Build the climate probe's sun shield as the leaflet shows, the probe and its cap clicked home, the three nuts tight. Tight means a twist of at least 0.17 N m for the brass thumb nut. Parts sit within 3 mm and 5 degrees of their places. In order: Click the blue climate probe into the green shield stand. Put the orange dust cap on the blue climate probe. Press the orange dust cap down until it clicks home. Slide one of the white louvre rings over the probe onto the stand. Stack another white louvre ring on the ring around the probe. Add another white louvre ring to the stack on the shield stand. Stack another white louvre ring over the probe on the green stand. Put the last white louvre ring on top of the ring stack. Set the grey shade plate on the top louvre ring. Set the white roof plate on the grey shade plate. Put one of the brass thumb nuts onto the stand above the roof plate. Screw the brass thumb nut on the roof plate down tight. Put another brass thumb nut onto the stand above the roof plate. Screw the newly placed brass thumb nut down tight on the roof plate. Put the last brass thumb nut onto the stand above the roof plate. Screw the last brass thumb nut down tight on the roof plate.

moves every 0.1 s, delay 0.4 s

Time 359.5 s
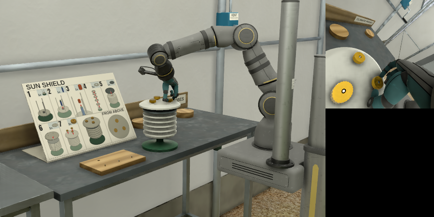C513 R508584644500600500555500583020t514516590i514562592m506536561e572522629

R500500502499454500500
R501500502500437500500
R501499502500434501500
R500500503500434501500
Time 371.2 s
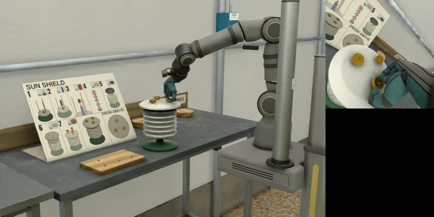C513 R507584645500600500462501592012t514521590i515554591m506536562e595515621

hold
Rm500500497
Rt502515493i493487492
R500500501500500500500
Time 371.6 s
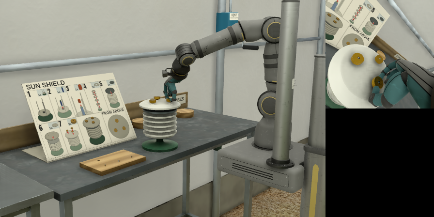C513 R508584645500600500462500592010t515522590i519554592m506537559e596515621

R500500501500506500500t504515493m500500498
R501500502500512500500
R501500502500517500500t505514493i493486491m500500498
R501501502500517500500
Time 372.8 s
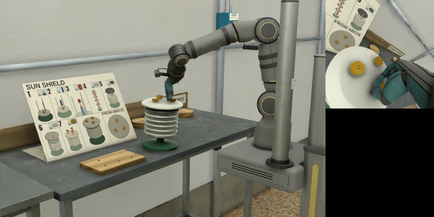C513 R507584645500600500483500599000t519534586i516544587m506537553e590516623

Rt495485502i497517502
Rt495482504i497517503m499500507
Rt494484502
Rt494490500
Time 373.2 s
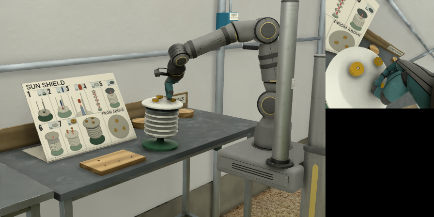C513 R507584645500600500483500599000t518534587i516545589m506537555e590516623

Rt499498500i500501500
Rt501502500
R502500500t501504500
R504499499t501501500i501497500
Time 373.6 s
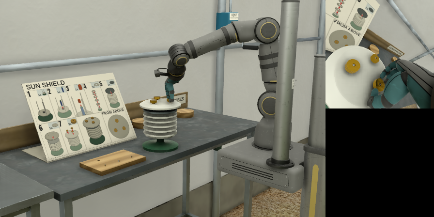C513 R507584645500600500483500599023t512513591i514562592m505537562e590516623

Rt501504500i501495500
Rt501504500i501495500
Rt500504500i500495500
Rt500503500i500495500
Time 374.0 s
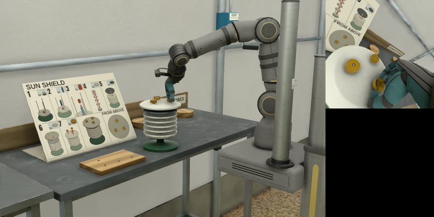C513 R508584645500600500483500599020t513516591i514560592m505537562e591516623

Rt501503500i499500500
Rt501503500
Rt500500499i501497498
Rt499501499i501493498m500500498
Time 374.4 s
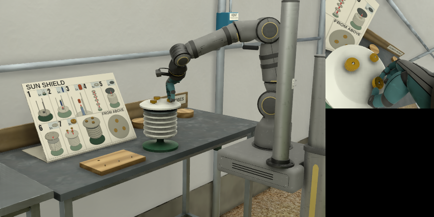C513 R508584644500600500483500599013t514521591i514556592m505537562e591516623

Rt500502499i501493498m500500497
Rt500504499
Ri501494498m500500497
hold
Rm501500497
Rt500504498
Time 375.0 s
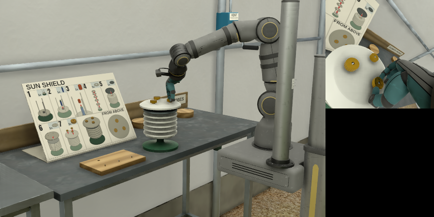C513 R508584645500600500483500599012t514521591i515555592m505537559e591516623

Rm500500498
Rt500505498i501492497m500500498
Rt500510496i502488494
Rt501513494i503484492m500501498
hold
Rt501515493i503483491
hold
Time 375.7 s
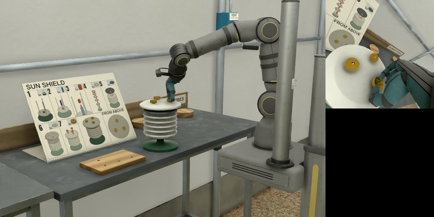C513 R508584645500600500483500599011t514522591i514555592m505537554e591516623

hold
hold
R499500500500505500500
R500500500500510500500
R500500500500514500500
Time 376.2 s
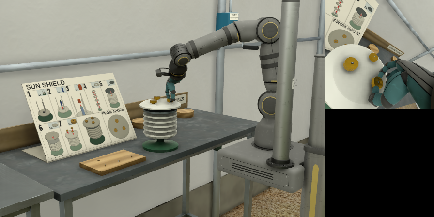C513 R508584645500600500484500599011t515522591i520554592m505538553e591516623

R500500501500514500500
R500500501500510500500t503515493
hold
hold
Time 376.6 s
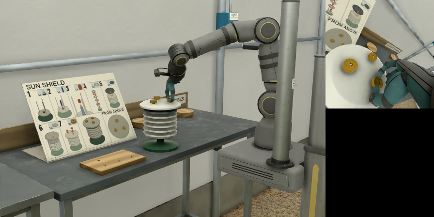C513 R508584645500600500494500600011t513523591i520554592m505538553e588516624

Rt505511495i496487493m500500499
Rt505506497i495491495
R501500501499501500500t506508497i498489495
R501500501499505499500t505510496
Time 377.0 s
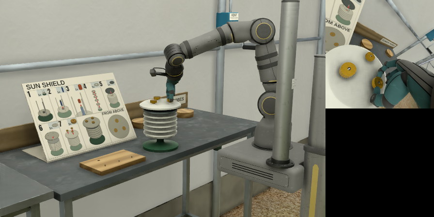C513 R508584644500600500503500600010t512523591i520554592m505538553e586517625

R502500501500510500500t505511495i502487494
R501500500500509500500t504513494i502485493
Rt504515493i502484492
Ri502483491
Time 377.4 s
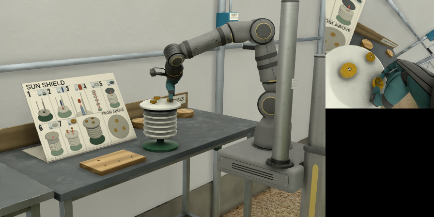C513 R508584644500600500505500600011t514523591i516554592m505538552e586517625

hold
hold
R501500501500494500500
R501500501500489500500t504512495i502487494
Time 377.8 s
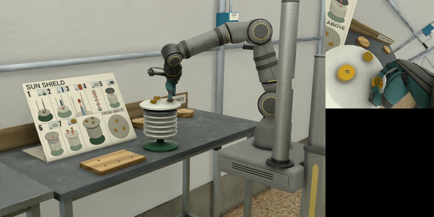C513 R508584644500600500511500599011t515523591i517554592m505538552e584518626

R501500501500490500500t501504498i500495498
Rt499500500i500501500
Rt498499500
R500500502t499497500i500502500
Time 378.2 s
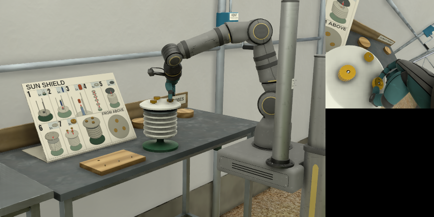C513 R508584645500600500503500600011t515522591i516554593m505538552e585517625

R500500502t499497500i500502500
Rt499494500i499507500m500500502
Ri499506499m500499505
Rt500498500i499503499
Rm500500505
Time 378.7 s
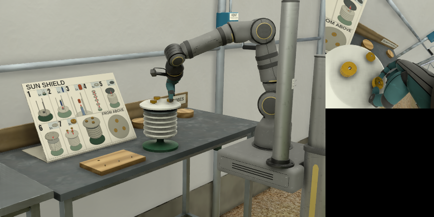C513 R508584645500600500501500600014t514520591i515556593m505538552e586517625

Rm500500505
Rt500501499
Rm500499503
hold
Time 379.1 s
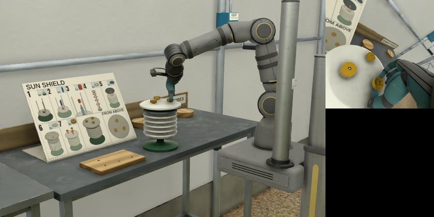C513 R508584645500600500501500600021t513516591i514562592m505537557e586517625

Rm500500501
hold
hold
R501501500
R502501500t501502500i500497499
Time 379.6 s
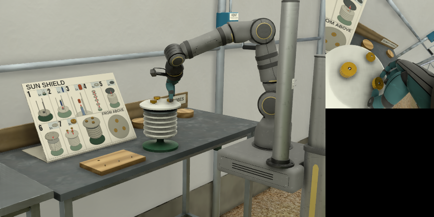C513 R508584645500600500501500600019t513517590i514562592m505537562e586517625

Rt501505500i500495499
R501500501i500495500
Ri500496500
Rt500502500i500496500
Rt500497500i501495500
Rt500502499i501496498m500500499
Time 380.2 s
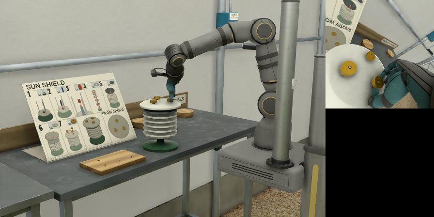C513 R508584644500600500501500600014t514521590i514557591m505537562e587517625

Rt501509497i502491496m500500497
R500500500499499500500t501514495i502488493
Rm500500497
Rt502514494i503485493m500500497
hold
Rt501514494m500500497
R498500501500500500500
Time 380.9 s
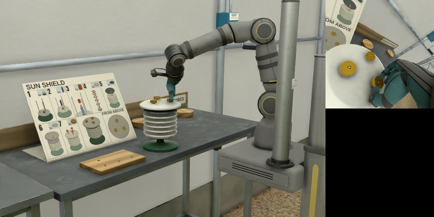C513 R508585645500600500500500600011t514522590i515554591m505537559e587517625

R498500500500501500500
R498501500500505500500m500500498
R498501500500511500500
R498501500500514500500
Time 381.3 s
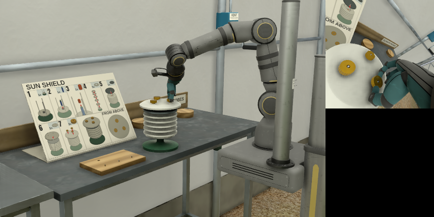C513 R509584645500600500501500600010t515523591i520554592m505537556e587517625

R499501500500515500500t503514494m500501499
R499501501500510500500
hold
hold
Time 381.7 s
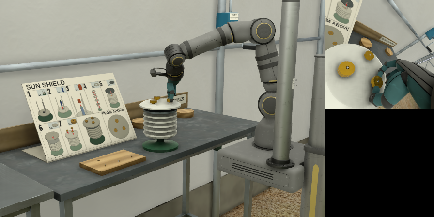C513 R509584644500600500509500600010t513523591i521554592m505537554e584518626

R499501501500501499500t506514494i496485491
hold
hold
R501501501500506500500
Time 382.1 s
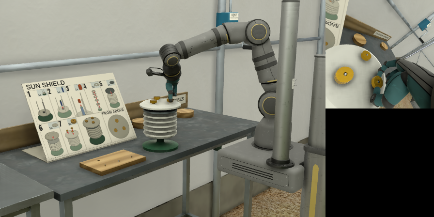C513 R509584644500600500520500598010t512523591i521554592m505538553e582518626

R501501501500511500500t508514493
R500501501500511500500
hold
R500501501
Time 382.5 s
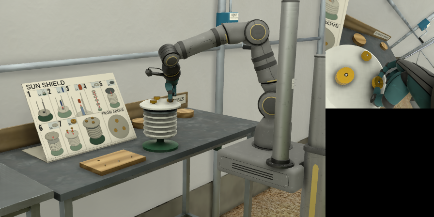C513 R508584644500600500521500598010t512523591i517555592m505538553e581519627

hold
hold
R500501501500507500500
R500501501500512500500
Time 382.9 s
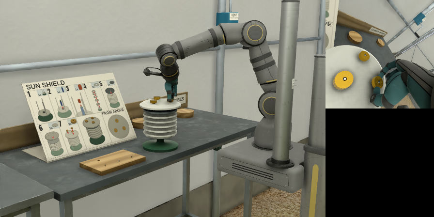C513 R509584644500600500530500595010t512523591i517555592m505538553e579519627

R500501501500511500500
hold
hold
Rt508514493i500485492
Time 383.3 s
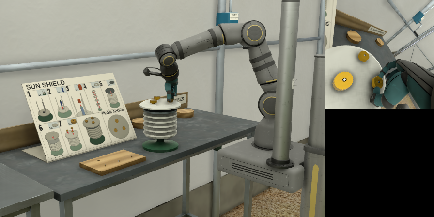C513 R509584644500600500538500593010t512523591i517555592m505538553e578520628

hold
R500501501500500500500
R499500502500493500500
R498500503500486500500t505510496i502490495
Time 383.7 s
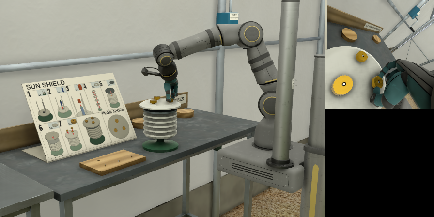C513 R509584644500600500540500592010t513523591i515554592m505538553e577520628

R499500503500487500500t501503499i500496499
Rt498499500i500501500
Rt498498500i500502500
Ri500502500
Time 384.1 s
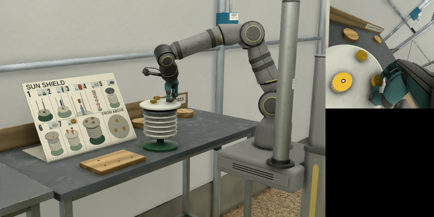C513 R509585644500600500530500595010t516523590i515554592m505538553e579519627

R499500502t499497500i500502500
Rt499494500i499506499m500500501
Rt499494500m500499505
Rt500498500m500500505
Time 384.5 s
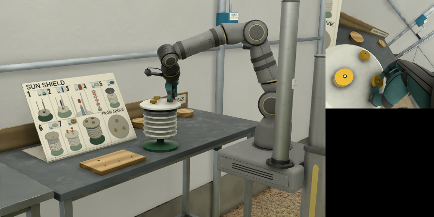C513 R509585644500600500527500596013t514521590i514557592m505538553e580519627

Ri500501500m500500505
Rm500500505
Rm500499504
hold
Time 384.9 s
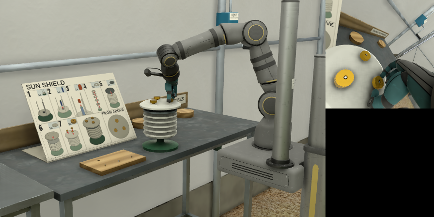C513 R508585644500600500527500596021t513516590i514562591m505537557e580519627

hold
R500497501500497500500
R500495501500493500500
R501492501500487500500
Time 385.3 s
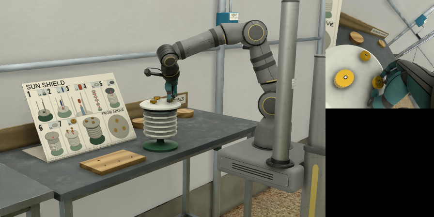C513 R508585644500600500527500596020t514517590i514562592m505536562e580519627

R501489501500483500500
R501487501500481500500
R500486501500479500500
R500484501500479500500
R500480501500479500500t500497500i500503500
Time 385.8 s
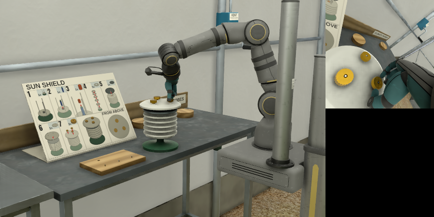C513 R508582644500600500514500599020t514517590i514562592m505536562e584518626

R500470499500479500500t499492501i499508500
R500459497500479500500t499487507i499513507
R499453497500479500500t499486511i499516513
R500455498500481500500t500484512i500514512
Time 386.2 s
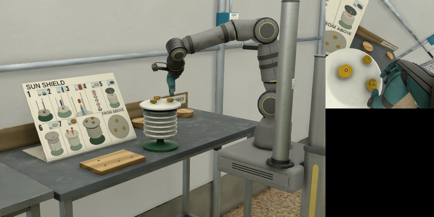C513 R508576644500600500487500599020t514516590i514562592m505536562e592516622

R501465499500485500500t501485506i501510505
R503475500499489500500t501491502i501507500
R502487500t500495499
hold
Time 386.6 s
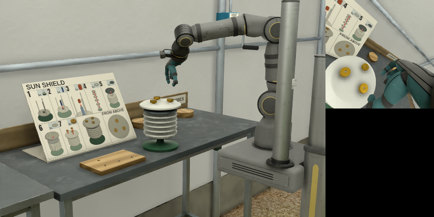C513 R508563643500600500465500594043t513502600i512580602m505536562e599515619

hold
R500500501500500500500
hold
hold
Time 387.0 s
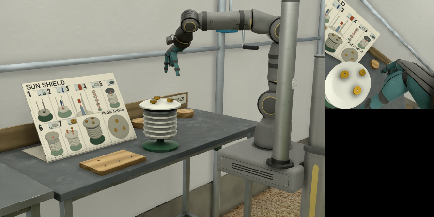C513 R509555642500600500453500588060t513490603i513588604m505536562e602515617

hold
hold
hold
hold
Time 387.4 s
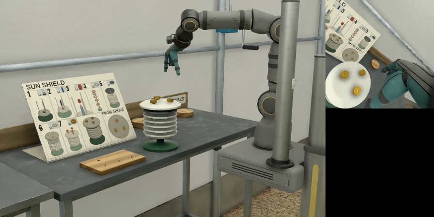C513 R509555642500600500453500588060t513489603i513588604m505536562e602515617

hold
hold
hold
hold
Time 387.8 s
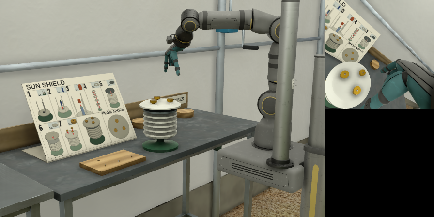C513 R509555642500600500453500588060t513489603i513588604m505536562e602515617

done
